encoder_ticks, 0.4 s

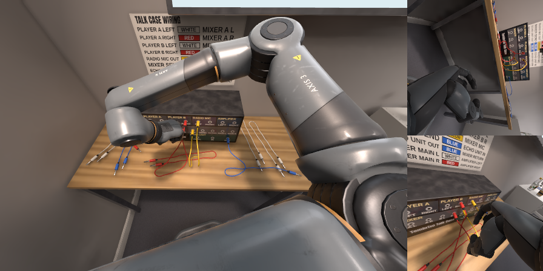R joints 102 31 -90 101 -103 103 -17, 457 15 1025, 24 11 -97, 35 -94 -2, 13, tips 18 26 108, 26 66 109, 6 44 75, -13 40 66. L joints -53 24 -25 74 -28 67 129, 85 146 736, 21 -96 19, -87 -9 49, 12, tips 17 -26 108, 26 -66 109, 6 -44 75, -13 -40 66. Torso joints 692. Base. Head -16 52. Camera 122 -20 1439, 59 -17 -79, -28 -96 0
3207,2398,1025,3198,879,3216,1857,13,18,26,108,26,66,109,6,44,75,-13,40,66,1441,2318,1764,2892,1725,2816,3512,12,17,-26,108,26,-66,109,6,-44,75,-13,-40,66,692,0,0,2048,1862,2641

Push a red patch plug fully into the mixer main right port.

3181,2271,946,3109,750,3055,1730,13,18,25,107,25,67,109,6,44,75,-13,40,66,1439,2319,1764,2894,1724,2815,3512,12,17,-26,108,26,-66,109,6,-44,75,-13,-40,67,691,0,0,2048,1862,2641
